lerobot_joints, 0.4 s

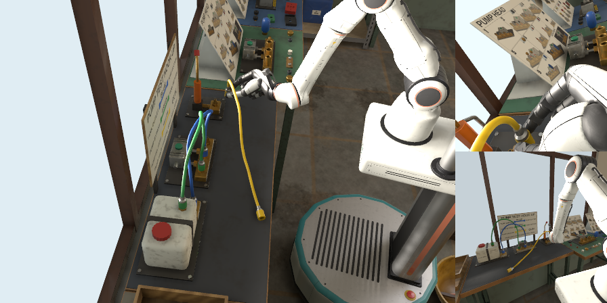R joints -6 34 130 60 -60 74, 688 -52 102, 83 16 -54, 17 -98 -2, 6, tips 23 48 176, 23 85 178, 10 64 89, -14 61 80, -31 59 72. Torso joints 573. Camera 352 1202 1115, 18 -67 -72, -95 -30 4
{"j1.pos": -5.6, "j2.pos": 33.9, "j3.pos": 129.9, "j4.pos": 59.7, "j5.pos": -60.3, "j6.pos": 73.9, "grip.pos": 4, "thumb_x.pos": 23.0, "thumb_y.pos": 47.9, "thumb_z.pos": 176.3, "index_x.pos": 23.3, "index_y.pos": 85.5, "index_z.pos": 178.0, "middle_x.pos": 9.7, "middle_y.pos": 64.1, "middle_z.pos": 88.8, "ring_x.pos": -14.3, "ring_y.pos": 61.3, "ring_z.pos": 79.6, "little_x.pos": -31.1, "little_y.pos": 59.4, "little_z.pos": 72.2, "t1.pos": 573.2}

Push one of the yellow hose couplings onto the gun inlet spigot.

{"j1.pos": -6.4, "j2.pos": 37.4, "j3.pos": 122.3, "j4.pos": 62.5, "j5.pos": -55.7, "j6.pos": 68.1, "grip.pos": 0, "thumb_x.pos": 27.5, "thumb_y.pos": 74.2, "thumb_z.pos": 167.1, "index_x.pos": 27.2, "index_y.pos": 57.8, "index_z.pos": 167.1, "middle_x.pos": 9.6, "middle_y.pos": 64.1, "middle_z.pos": 88.7, "ring_x.pos": -14.5, "ring_y.pos": 61.7, "ring_z.pos": 79.3, "little_x.pos": -30.3, "little_y.pos": 58.9, "little_z.pos": 72.7, "t1.pos": 573.2}
